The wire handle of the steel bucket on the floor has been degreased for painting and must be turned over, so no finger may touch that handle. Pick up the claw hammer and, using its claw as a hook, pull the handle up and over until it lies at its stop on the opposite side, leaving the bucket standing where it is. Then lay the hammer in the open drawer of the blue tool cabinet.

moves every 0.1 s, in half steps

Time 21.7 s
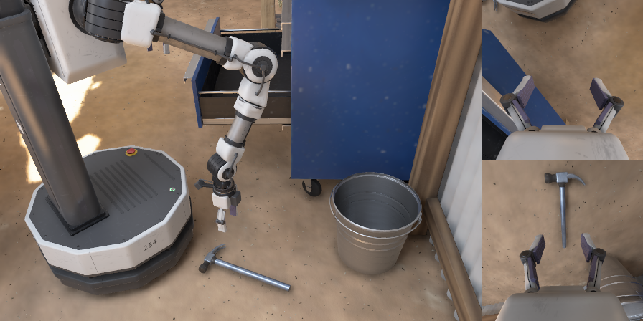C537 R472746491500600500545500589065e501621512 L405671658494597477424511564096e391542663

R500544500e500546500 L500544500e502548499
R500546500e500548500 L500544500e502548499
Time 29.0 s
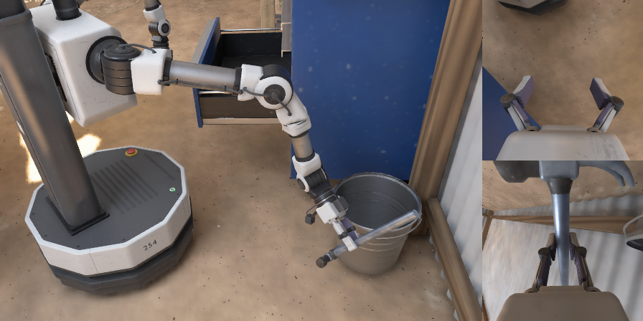C537 R562735454548557433565529570021e510630497 L405702658494597477424510564096e390573662

hold
R494492505498500497500
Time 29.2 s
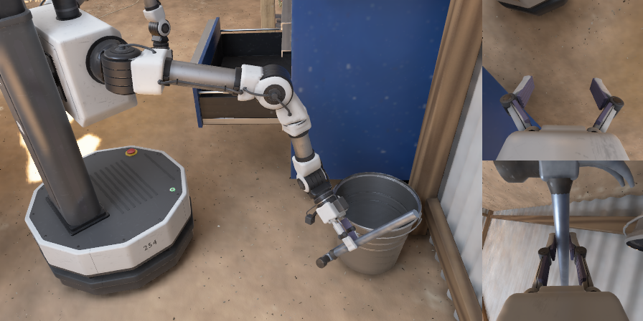C537 R562735454548557433565529571021e510630497 L405702658494597477424510564096e390573662

R480490513494500489500
R474490525492498483500
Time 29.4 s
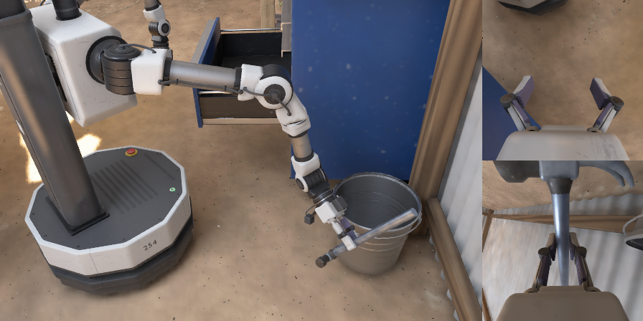C537 R561735455549555432565529570021e510630498 L405702658494597477424510564096e390573662

R480488536492498483500
R497488541493500488500
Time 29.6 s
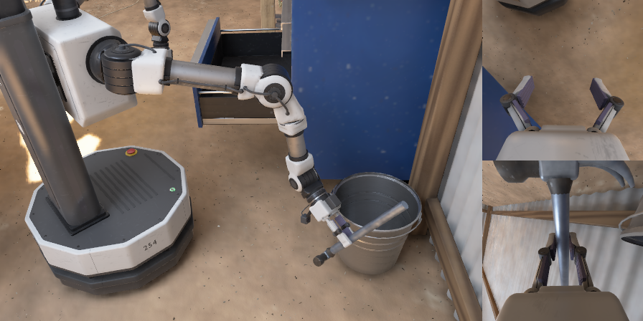C537 R559734458553549431566527570021e509631501 L405702658494597477424510564096e390573662

R513488538
R521484529
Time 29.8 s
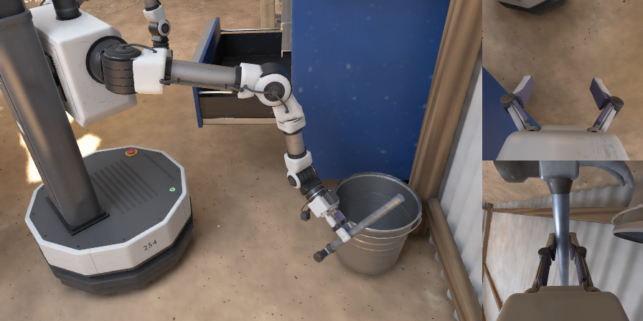C537 R560734462554547430567526569021e509632505 L405702658494597477424510564096e390573662

R518476519
R509466511
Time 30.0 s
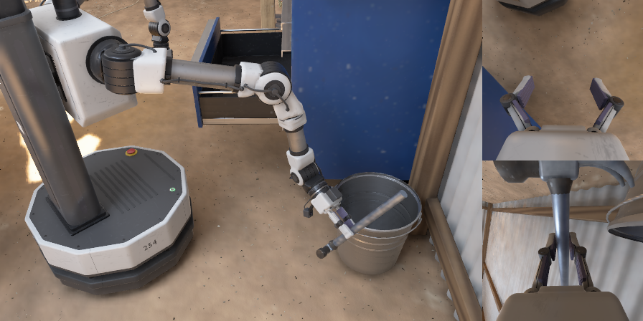C537 R562733463553547430567526569021e509631505 L405702658494597477424510564096e390573662

R501460504
R498460501
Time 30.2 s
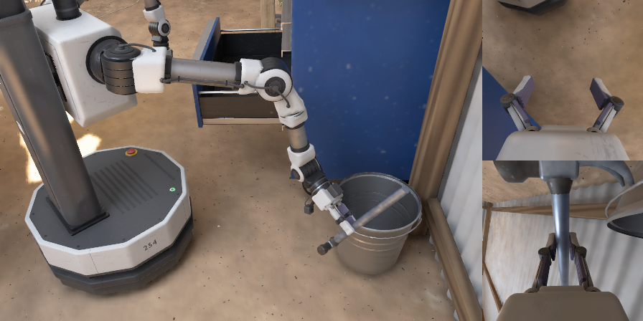C537 R562729464554547430567526569021e510628505 L405702658494597477424510564096e390573662

R499460498
R500460500
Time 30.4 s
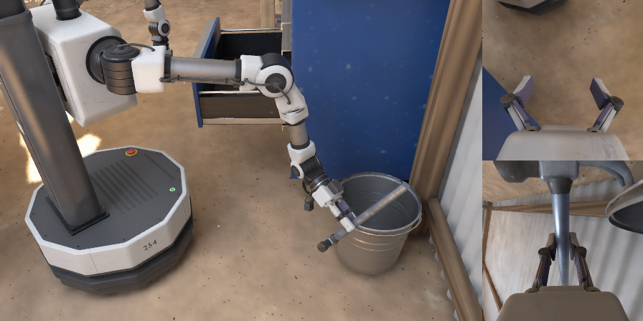C537 R562726464554547430567526569021e510625503 L405702658494597477424510564096e390573662

R501460502
R505456506
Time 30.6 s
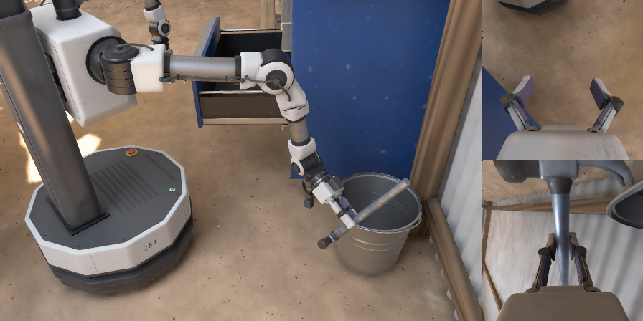C537 R563723464554547430567526569021e511621502 L405702658494597477424510564096e390573662

R513448513500500497500
R519442518
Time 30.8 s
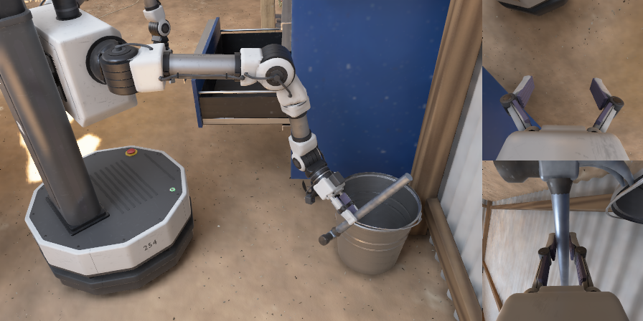C537 R563720465554547430567526569021e511618501 L405702658494597477424510564096e390573662

R527436524
R527436527
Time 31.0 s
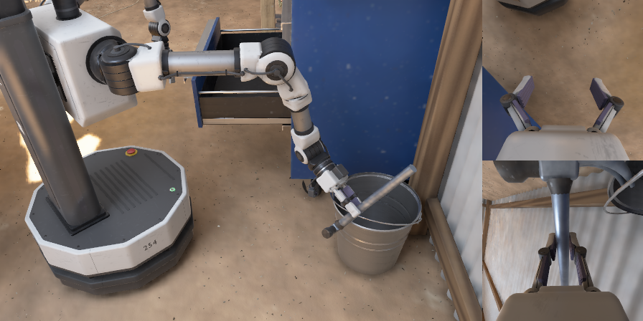C537 R566714467554547430567526569021e511613500 L405702658494597477424510564096e390573662

R528436529499500496500
R529438533
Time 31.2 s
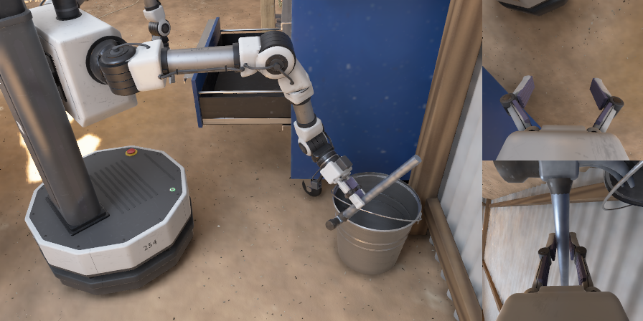C537 R569708470554547430567526569021e511609500 L405702658494597477424510564096e390573662

R531442536499498496500
R532446544502498496500
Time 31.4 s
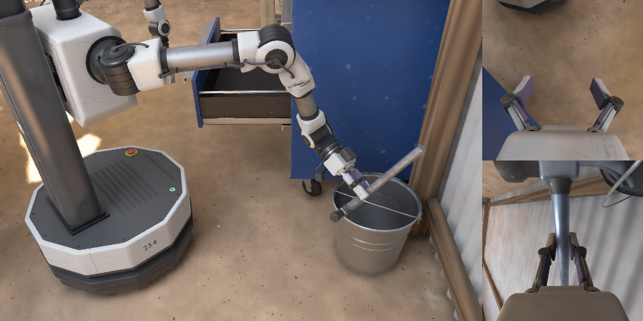C537 R572703473555547430567525570021e511606501 L405702658494597477424510564096e390573662

R532452546502498496500
R533456551502496493500
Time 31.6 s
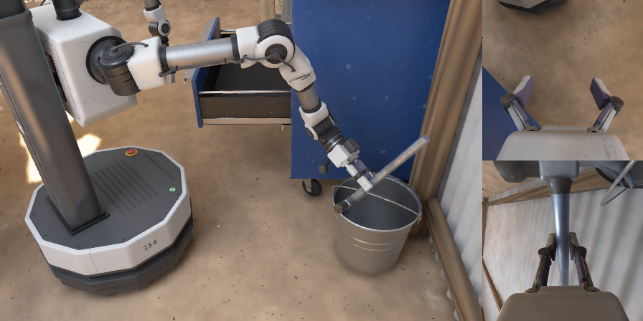C537 R575699478555547431567524570021e511603503 L405702658494597477424510564096e390573662

R534462552
R533468555502496493500
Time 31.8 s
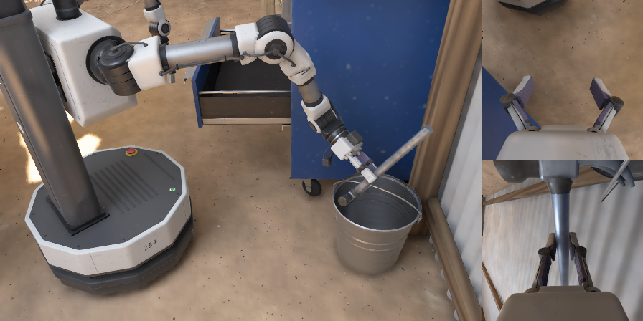C537 R579696482557546432567522571021e510602506 L405702658494597477424510564096e390573662

R534472560502496493500
R531480562502496493500
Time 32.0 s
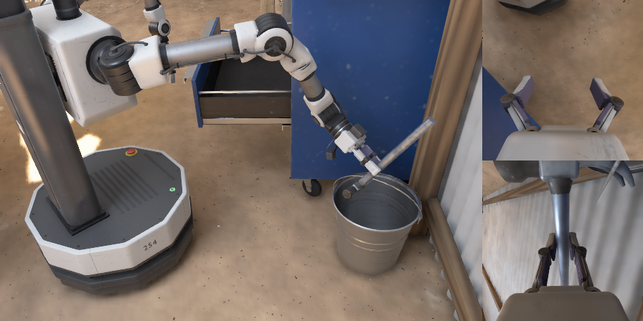C537 R582694488558546433566520572021e510602510 L405702658494597477424510564096e390573662

R531488565502496496500
R528496564502496496500
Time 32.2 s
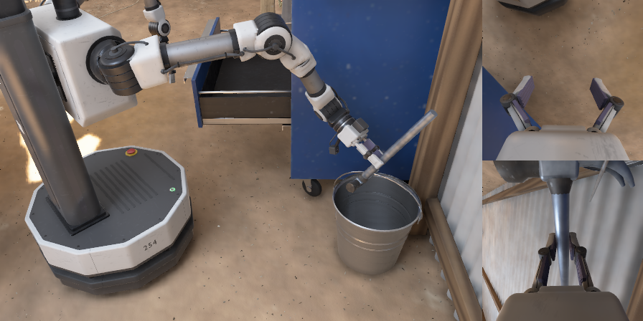C537 R585693492559546434566519573021e509604515 L405702658494597477424510564096e390573662

R528504564503494495500
R524512563503494495500
